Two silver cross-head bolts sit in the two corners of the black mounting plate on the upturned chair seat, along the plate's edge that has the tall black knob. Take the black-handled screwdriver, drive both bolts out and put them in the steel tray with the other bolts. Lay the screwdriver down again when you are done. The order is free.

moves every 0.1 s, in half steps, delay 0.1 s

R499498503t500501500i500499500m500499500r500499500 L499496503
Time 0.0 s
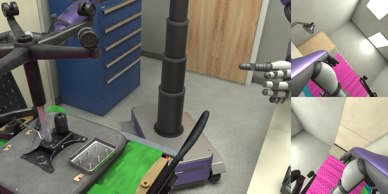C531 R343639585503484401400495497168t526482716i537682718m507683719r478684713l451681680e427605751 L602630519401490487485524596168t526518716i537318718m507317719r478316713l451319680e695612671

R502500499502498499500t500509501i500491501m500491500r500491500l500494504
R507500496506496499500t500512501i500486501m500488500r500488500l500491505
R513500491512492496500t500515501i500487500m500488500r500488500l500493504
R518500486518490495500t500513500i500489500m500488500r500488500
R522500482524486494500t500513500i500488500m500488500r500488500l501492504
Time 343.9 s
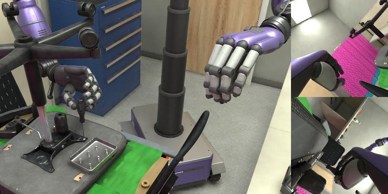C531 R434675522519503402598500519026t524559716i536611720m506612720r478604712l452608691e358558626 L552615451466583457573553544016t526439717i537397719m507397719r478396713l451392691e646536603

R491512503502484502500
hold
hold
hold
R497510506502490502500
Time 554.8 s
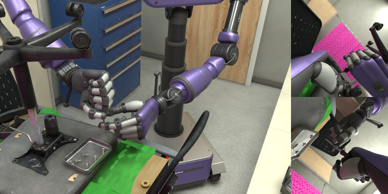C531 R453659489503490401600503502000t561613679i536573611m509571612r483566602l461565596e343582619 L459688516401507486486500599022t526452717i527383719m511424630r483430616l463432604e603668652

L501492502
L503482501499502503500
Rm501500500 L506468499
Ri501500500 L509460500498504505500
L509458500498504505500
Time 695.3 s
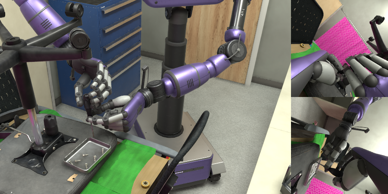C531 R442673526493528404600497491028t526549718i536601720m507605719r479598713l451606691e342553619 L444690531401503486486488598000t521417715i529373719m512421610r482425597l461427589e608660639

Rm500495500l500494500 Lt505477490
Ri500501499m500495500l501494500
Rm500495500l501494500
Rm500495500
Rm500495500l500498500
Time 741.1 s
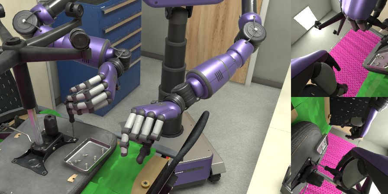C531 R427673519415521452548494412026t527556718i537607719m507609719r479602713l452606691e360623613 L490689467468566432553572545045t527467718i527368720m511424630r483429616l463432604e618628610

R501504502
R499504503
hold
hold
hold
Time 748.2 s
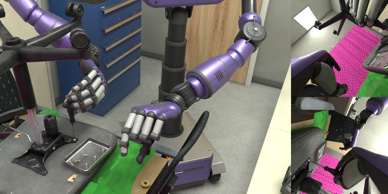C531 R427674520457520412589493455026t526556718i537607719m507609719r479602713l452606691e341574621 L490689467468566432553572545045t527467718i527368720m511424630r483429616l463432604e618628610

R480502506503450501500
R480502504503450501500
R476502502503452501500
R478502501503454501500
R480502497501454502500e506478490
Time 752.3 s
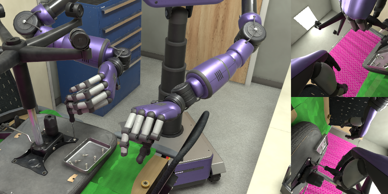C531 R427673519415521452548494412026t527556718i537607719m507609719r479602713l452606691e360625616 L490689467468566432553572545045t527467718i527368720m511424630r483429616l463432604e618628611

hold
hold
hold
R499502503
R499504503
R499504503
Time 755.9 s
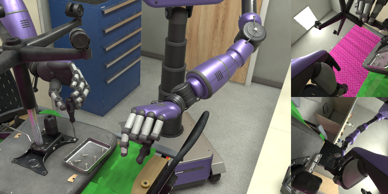C531 R424671518519521404598494518026t527556718i536608720m507608719r479602713l452606691e343544619 L490689467468566432553572545045t527467718i527368720m511424630r483430616l463432604e618629611

R518496508501546497500
R517496507499546498500
R516498505499546498500
R517498502499546498500
R516498500499544498500
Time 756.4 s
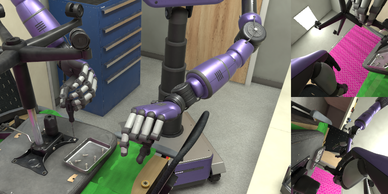C531 R425671519473521406596495471026t527556718i536608720m507608719r479602713l452606691e341561621 L490689468468566432553572545045t527467718i527368720m511424630r483430616l463432604e618628610

R515498499499542498500
R514496497497540499500t502527491
R514496497497540499500
R512496496497540499500
R511498494497538499500
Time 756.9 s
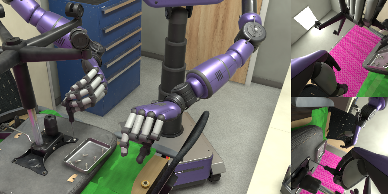C531 R426672519437522425576495435026t527556717i536608720m507608719r479602713l452606691e345595620 L490689467468566432553572545045t527467718i527368720m511424630r483430616l463432604e618628610

R511498494497538499500
R510498493497538499500
R508500494498536501500
R505502497498522501500
R503502501t501527492i500481494
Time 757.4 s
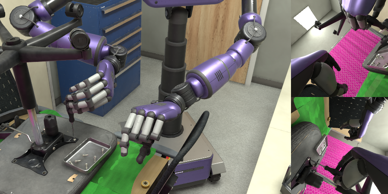C531 R427672519415522452548495413026t527556717i536608720m507608719r479602713l452606691e360626617 L490689467468566432553572545045t527467718i527368720m511424630r483430616l463432604e618628611

hold
R497500504
hold
R499500503498500501500
R499498503
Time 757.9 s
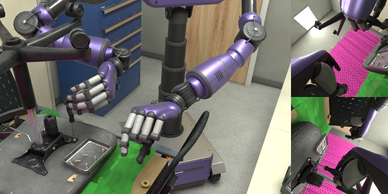C531 R427673519415522452548494412026t527556718i537607720m507608719r479602713l452606691e360626617 L490689467468566432553572545045t527467718i527368720m511424630r483429616l463432604e618628610

hold
hold
hold
hold
R503498505
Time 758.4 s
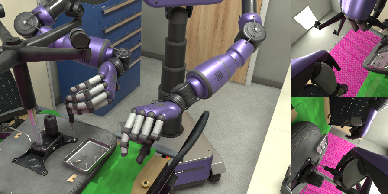C531 R427673519415521452548494412026t527556718i537607720m507608719r479602713l452606691e360626617 L490689467468566432553572545045t527467718i527368720m511424630r483430616l463432604e618629610

R504498507
R502498508
hold
hold
hold
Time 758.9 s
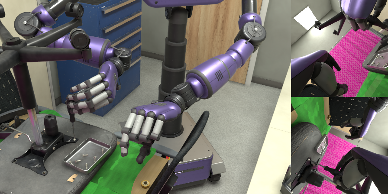C531 R428673519415521452548494412026t527556718i537607720m507608719r479602713l452606691e361627617 L490689467468566432553572545045t527467718i527368720m511424630r483430616l463432604e618628610

R498502501
R498506501
hold
hold
R500500504
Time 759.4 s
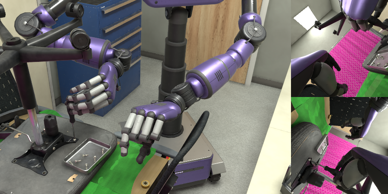C531 R427673519415521452548494412026t527556718i537607720m507608719r479602713l452606691e361627617 L490689467468566432553572545045t527467718i527368720m511424630r483430616l463432604e618628610

hold
hold
R496502505500490500500
R493504508500476500500
R490504510500464500500
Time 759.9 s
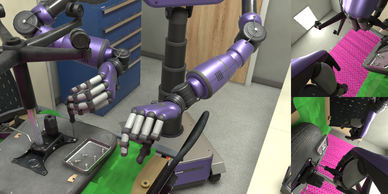C531 R427673519419521445554494416026t526556718i537607720m507609719r479602713l452606691e357621619 L491689467468566432553572545045t527467718i527368720m511424630r483430616l463432604e618629611

R486504512500458500500
R486504512502458499500
R485502510502458499500
R484502508502458499500
R481502508503456501500
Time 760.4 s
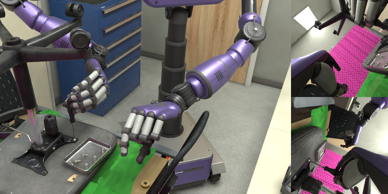C531 R427673520446520418583493444026t526556718i537607720m507609719r479602713l452606691e343585622 L490689467468566432553572545045t527467718i527368720m511424630r483430616l463432604e618628610

R480502506503452501500
R480502506503452501500
R478502505501452502500
R476502502501452502500
R477502499501452502500
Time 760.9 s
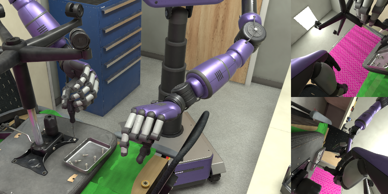C531 R426673520490520403599493488026t526555718i537607720m507609719r479602713l452606691e342553620 L490689467468566432553572545045t527467718i527368720m511424630r483430616l463432604e618629610

R479502495502454504500
R479502495502454504500
R481502494501456502500
R480502492501456502500
R485504492501462502500
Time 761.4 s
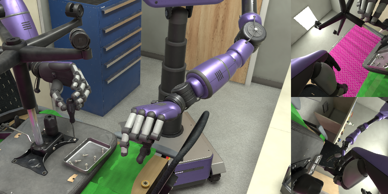C531 R424673520535520409594493534026t526555718i537607720m507609719r479602713l452606691e343547618 L490689468468566432553572545045t527467718i527368720m511424630r483430616l463432604e618629610

R487502493501472502500
R494496497499486503500
R498488501499500503500
R504486503499512503500
R507486505498522501500
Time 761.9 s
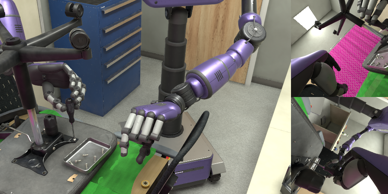C531 R424672519546521414589494545026t526555718i537607720m507609719r479602713l452606691e344547617 L490689467468566432553572545045t527467718i527368720m511424630r483430616l463432604e618628611

R511490508498534501500
R513496511500544500500
R516498512499548498500
R517496511499548498500
R518498508499548498500
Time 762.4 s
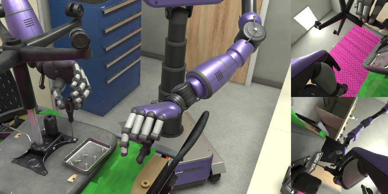C531 R424671519507521402600494505026t526555718i537607720m507609719r479602713l452606691e343545620 L490689467468566432553572545045t527467718i527368720m511424630r483430616l463432604e618629610

R519496506499546498500
R519496506499546498500
R518496504499546498500
R519498501499544498500
R518498500499542498500
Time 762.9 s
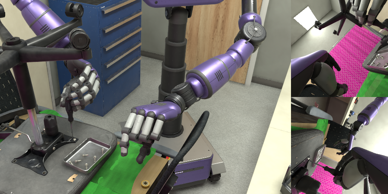C531 R425671519462521410591494460026t526555718i537607720m507609719r479602713l452606691e341565621 L490689467468566432553572545045t527467718i527368720m511424630r483430616l463432604e618629610

R515496499497542499500
R513496495497542499500
R513498495497540499500e539650479
R512496493497540499500
R512496493497540499500
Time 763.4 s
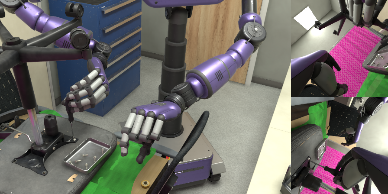C531 R426672519429522433568494427026t526555718i537607720m507609719r479602713l452606691e348601618 L490689468468566432553572545045t527467718i527368720m511424630r483430616l463432604e618629610

R511498494498540501500
R511502494498536501500
R507502496498522501500
R503502501
hold
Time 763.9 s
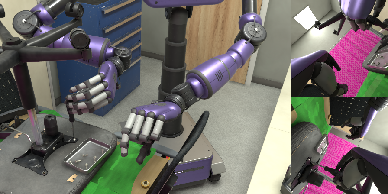C531 R427673519414522453547495412026t526555718i537607720m507609719r479602713l452606691e361625614 L491689467468566432553572545045t527467718i527368720m511424630r483430616l463432604e618629610

R497498504497498499500
hold
hold
R502498499
R503498496
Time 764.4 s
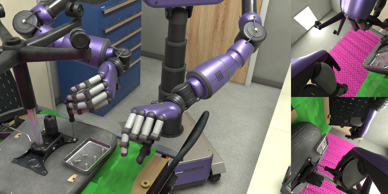C531 R427673519415522452548494412026t526555718i537607720m507609719r479602713l452606691e360624614 L490689467468566432553572545045t527467718i527368720m511424630r483430616l463432604e618629610

hold
hold
hold
hold
R502498504
R502500504
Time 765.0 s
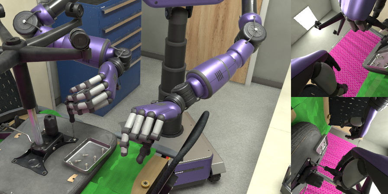C531 R428673518415522452548494412026t526555718i537607720m507609719r479602713l452606691e361625614 L490689467468566432553572545045t527467718i527368720m511424630r483430616l463432604e618629610

R500502504
R499504503
R499504503
hold
hold
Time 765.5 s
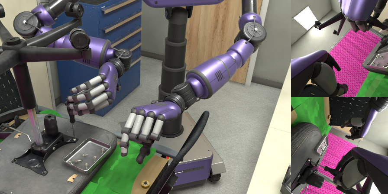C531 R428673519415521452548494412026t526555718i537607720m507609719r479602713l452606691e361625614 L490689467468566432553572545045t527467718i527368720m511424630r483430616l463432604e618629610

R499500503500498500500
R497502506500488500500
R494504510500476500500
R490504512500464500500
R487502514500456500500
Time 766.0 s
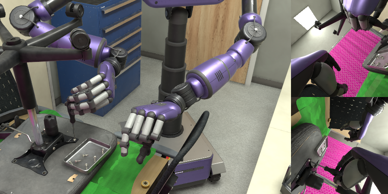C531 R428674519423521439561494421026t526555718i537607720m507609719r479602713l452606691e353613617 L490689468468566432553572545045t527467718i527368720m511424630r483430616l463432604e618629610

R486502512500454500500
R483502511502454499500
R483502511502454499500t504528492
R482502509502452499500
R480502509503452501500
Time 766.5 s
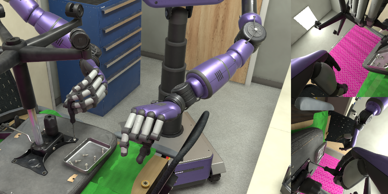C531 R427673520457520412589493455026t525555718i537606719m507609719r479602713l452606691e341575621 L490689467468566432553572545045t527467718i527368720m511424630r483430616l463432604e618629610

R478502505503452501500
R477502503503452501500
R476502502501452502500
R478502501501452502500
R478502498501454502500e506476490
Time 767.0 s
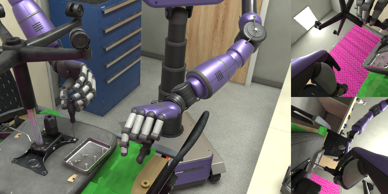C531 R426673521503520402600493502026t526555718i537606719m507609719r479602713l452606691e342550621 L490689468468566432553572545045t527467718i527368720m511424630r483430616l463432604e618629610

R479502495501454502500e506492486
R481502494501454502500
R483502493501458502500
R486502494501466502500
R490500494499478503500t505528491
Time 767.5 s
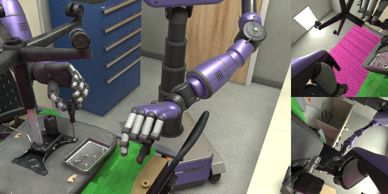C531 R424673520544521413590493544026t526555718i537606719m507609719r479602713l452606691e343549618 L490689468468566432553572545045t527467718i527368720m511424630r483430616l463432604e618629611

R495492498499492503500
R501486502501504502500
R506484506500516500500
R510488506498528501500
R513494507498540501500
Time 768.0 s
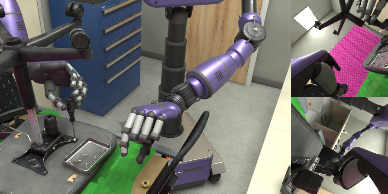C531 R424671519538522410592494538026t527555718i537607720m507608719r479602713l452606691e344545618 L490689467468566432553572545045t527467718i527368720m511424630r483430616l463432604e618628611

R515496510499546498500
R516496512499548498500
R516496509499546498500
R517498507499546498500
R518496504499546498500
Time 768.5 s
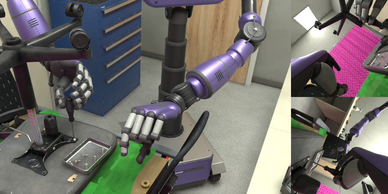C531 R425671519494521402600494492026t527555718i537607720m507608719r479602713l452606691e342548621 L490689467468566432553572545045t527467718i527368720m511424630r483430616l463432604e618628611

R520496503500546500500
R519496501499546498500
R517498502499544498500
R515498499497542499500
R516496496497542499500
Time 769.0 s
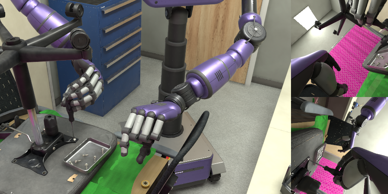C531 R426671520451522415586495449026t527555718i537607720m507608719r479602713l452606691e342575621 L490689467468566432553572545045t527467718i527368720m511424630r483430616l463432604e618628611

R515496494497542499500
R512496493497540499500
R510496493497540499500
R510498493497540499500
R510500493498538501500
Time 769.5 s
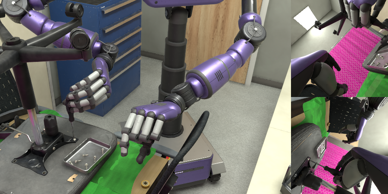C531 R427671519422522441559494420026t527555718i537607720m507608719r479602713l452606691e352612618 L490689467468566432553572545045t527467718i527368720m511424630r483430616l463432604e618628611

R509502495496530502500e572608469
R506502499496516502500e547562477
R503500501
hold
R499500503
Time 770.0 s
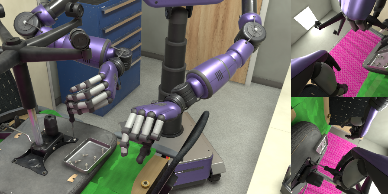C531 R427672519414521453547494412026t527555718i537607720m507608719r479602713l452606691e361625615 L490689468468566432553572545045t527467718i527368720m511424630r483430616l463432604e618628611

hold
hold
R498498505
R499498507t502528491i498481493m500491496
hold
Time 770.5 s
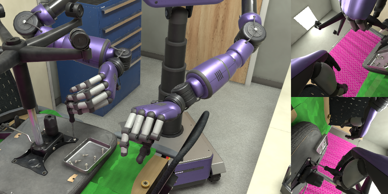C531 R427672519415521452548494412026t527555718i537607720m507608719r479602713l452606691e361625615 L490689467468566432553572545045t527467718i527368720m511424630r483430616l463432604e618628611

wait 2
R499498503
R500500504
R500502504
R500504504
hold
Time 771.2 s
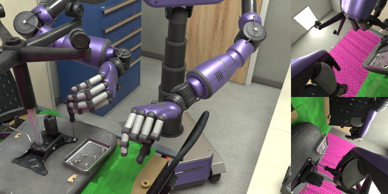C531 R427673520415521452548494412026t527555718i536607719m507608719r479602713l452606691e361625615 L490689467468566432553572545045t527467718i527368720m511424630r483430616l463432604e618628611

R499500503
hold
hold
R496502505500488500500
R493504508500474500500
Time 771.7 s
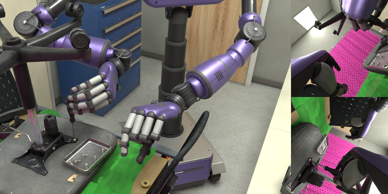C531 R428673520415521451548494413026t526555718i536607719m507608719r479602713l452606691e359623616 L490689467468566432553572545045t527467718i527368720m511424630r483430616l463432604e618628611

R489502513500464500500
R487502514499458498500
R485502510502456499500
R482502509502456499500
R482502509502456499500
